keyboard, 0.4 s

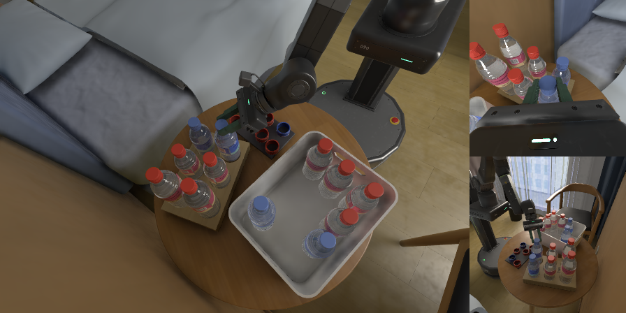R -101 549 345, -84 54 -10, -12 0 99, 33. Camera 1450, -11 90 41, 99 12 0

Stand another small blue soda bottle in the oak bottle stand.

> f27 x3
